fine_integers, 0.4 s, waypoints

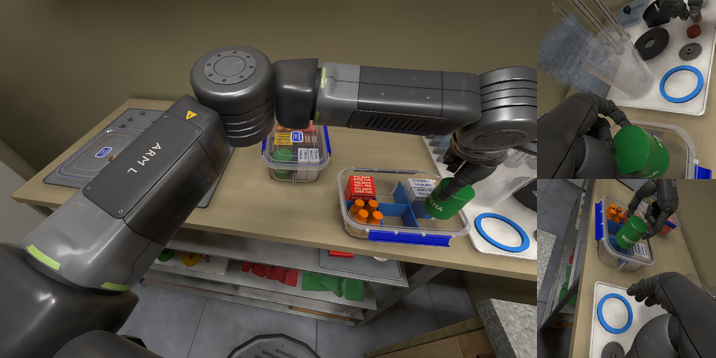R 460 -480 1021, 0 1 -100, 26 97 1, 96, tips 15 -12 123, 21 106 124, 4 106 125, -13 107 122, -28 104 102. L 484 -216 1002, 0 0 -100, -80 60 0, 32, tips 11 -15 124, 21 -82 125, 6 -43 74, -10 -40 66, -21 -39 60. Base. Head 19 43. Camera 110 24 1337, 63 25 -73, 33 -94 -3
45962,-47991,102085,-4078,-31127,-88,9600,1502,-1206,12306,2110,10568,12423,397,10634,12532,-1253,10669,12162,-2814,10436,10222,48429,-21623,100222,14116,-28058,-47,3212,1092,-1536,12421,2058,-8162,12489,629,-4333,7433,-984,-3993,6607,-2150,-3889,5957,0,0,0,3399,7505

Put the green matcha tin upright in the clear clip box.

45957,-47993,102089,-4079,-31126,-95,9600,1492,-1200,12307,2112,10562,12425,393,10631,12533,-1256,10666,12164,-2816,10434,10224,48060,-21514,98974,13657,-28053,-133,1744,1210,-2445,12334,2017,-7381,12420,626,-4383,7432,-977,-4010,6558,-2131,-3895,5956,8,23,-1,3409,7505
